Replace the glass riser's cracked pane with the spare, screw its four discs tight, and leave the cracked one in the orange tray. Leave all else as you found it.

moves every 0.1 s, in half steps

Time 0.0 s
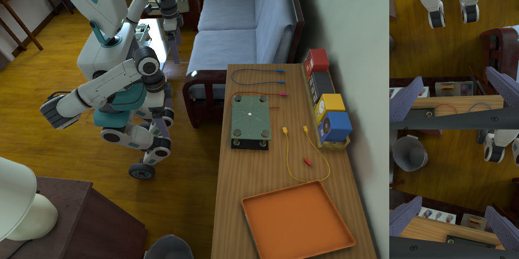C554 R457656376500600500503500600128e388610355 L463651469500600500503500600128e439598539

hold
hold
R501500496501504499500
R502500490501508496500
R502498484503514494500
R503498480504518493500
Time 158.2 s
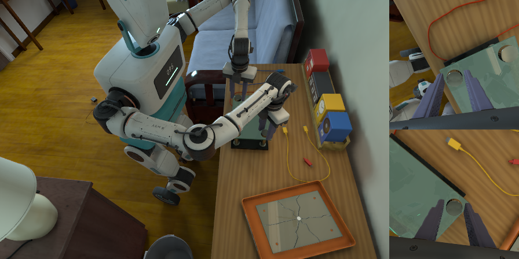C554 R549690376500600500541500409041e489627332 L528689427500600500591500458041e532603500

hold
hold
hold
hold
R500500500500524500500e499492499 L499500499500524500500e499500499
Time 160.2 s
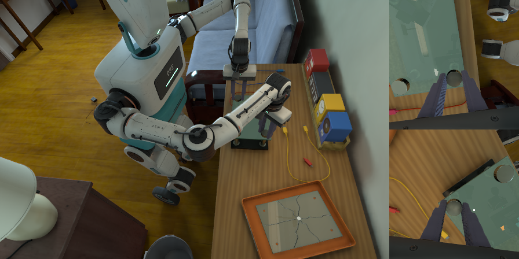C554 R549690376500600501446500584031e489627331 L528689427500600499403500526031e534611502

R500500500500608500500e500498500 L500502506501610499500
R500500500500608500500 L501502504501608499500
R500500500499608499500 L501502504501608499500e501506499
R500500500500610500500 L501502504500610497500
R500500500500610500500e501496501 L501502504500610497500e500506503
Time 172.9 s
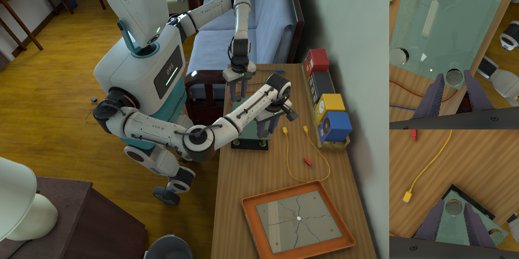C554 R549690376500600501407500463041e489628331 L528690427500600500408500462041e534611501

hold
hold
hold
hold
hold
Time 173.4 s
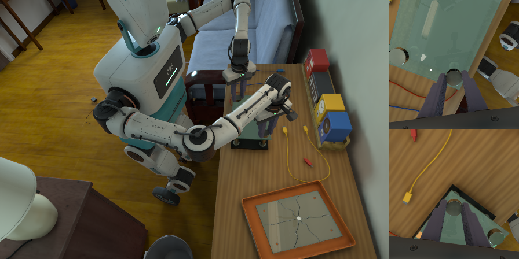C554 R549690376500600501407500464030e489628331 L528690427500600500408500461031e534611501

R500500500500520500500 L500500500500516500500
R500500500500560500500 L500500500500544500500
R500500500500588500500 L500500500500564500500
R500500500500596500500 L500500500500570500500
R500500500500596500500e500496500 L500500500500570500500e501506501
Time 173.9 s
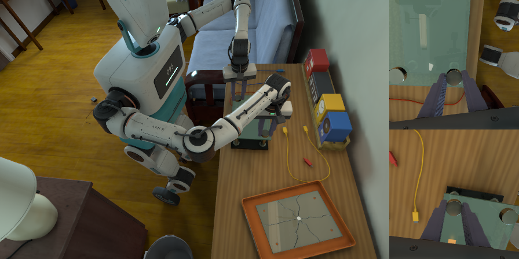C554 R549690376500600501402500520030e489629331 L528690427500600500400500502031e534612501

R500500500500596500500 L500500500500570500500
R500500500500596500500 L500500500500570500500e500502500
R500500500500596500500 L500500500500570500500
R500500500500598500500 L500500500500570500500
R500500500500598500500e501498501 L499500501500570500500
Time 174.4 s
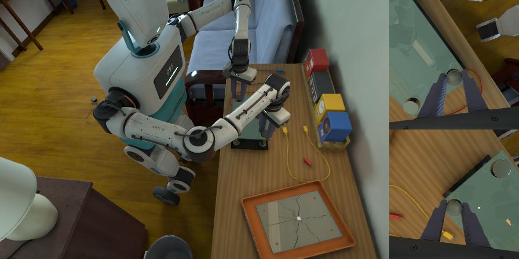C554 R549690376501600500455500589030e489629331 L528690427500600500422500563031e534613502

R500500500500596500500 L499500501500570500500
R500502500500596500500 L499500501500572500500e499496501
R500502500500596500500 L499500501500572500500
R500502500500598500500e500498500 L499500501500570500500
R501502499500588500500 L499500501500566500500
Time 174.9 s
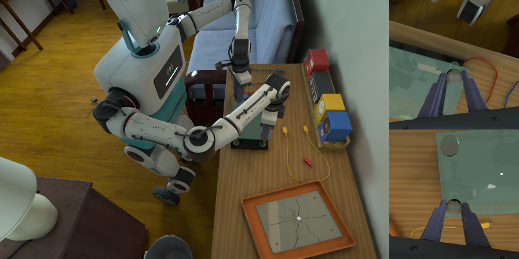C554 R549690376500600500543500590030e489629331 L528690427500600500478500598031e534614502

R501502499500570500500 L499500501500558500500
R501502499500558500500 L497500503500554500500
R500500500500554500500 L497500503500554500500
R500500500500552500500 L497500503500554500500
R501500499500554500500 L497500503500554500500
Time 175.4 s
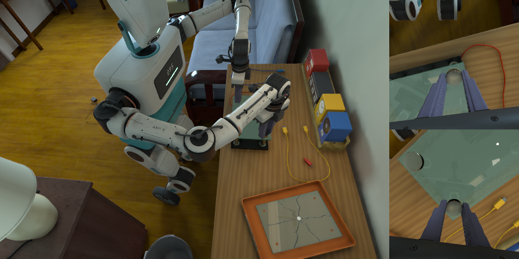C554 R549690376500600500582500557030e489629332 L528690427500600500525500597031e535616502

R501500499500544500500 L497500503500542500500e499494501
L497500503501522501500
R500500500500508500500
hold
hold
R500500500500504500514 L497500503500504500513
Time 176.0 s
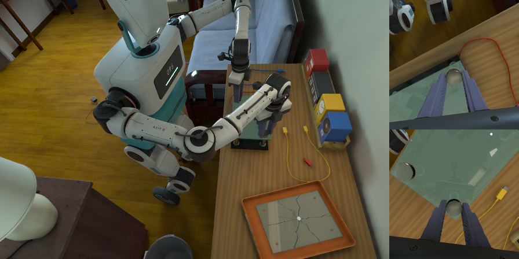C554 R549690376500600500593500537030e489630332 L528690427500600500546500589031e535615502

hold
hold
L497500503501504501500
hold
R500500500
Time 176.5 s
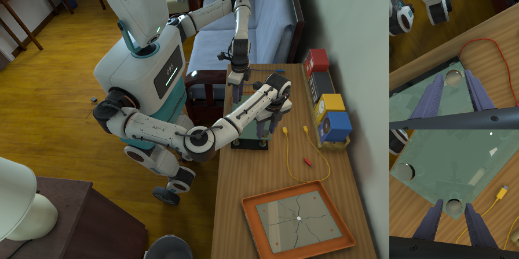C554 R549690376500600500593500536044e489630332 L528690427500600500547500588044e535615502

R500490500 L500488500
R500468500 L500466500
R487444498 L494444511
R466430494e485460473 L481430529
R444428488e478462457 L467428546e472474546
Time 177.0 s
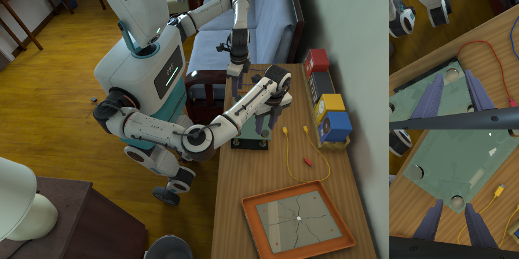C554 R546680375500600500593500536044e488624329 L526679430500600500547500588044e532611505

R430434485500500500500e470460449 L459436559
R435448488e468458453 L464450555
R452466491e476470470 L472468541
R472480494 L484482524
hold
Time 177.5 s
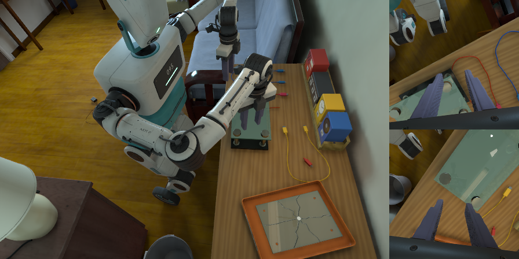C554 R533668372501600500593499536044e481616319 L518668441500600499547500588044e525608517

L499498501
hold
hold
hold
hold
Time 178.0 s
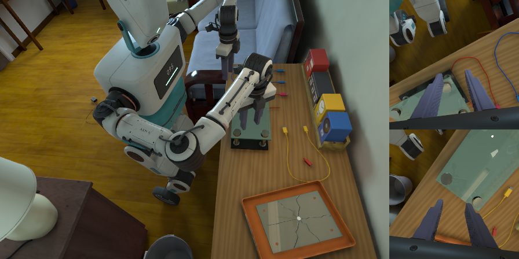C554 R532667372500600500593500536044e481616319 L518667442500600500547500588044e525608517

hold
hold
hold
hold
hold
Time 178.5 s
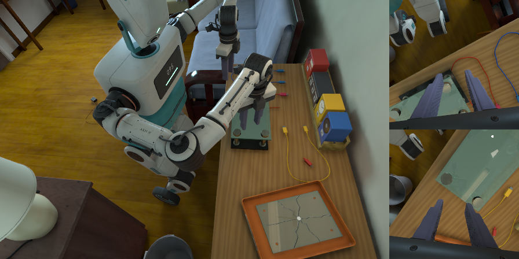C554 R532667372500600500593500536044e481616319 L518667442500600500547500588044e525608516

done
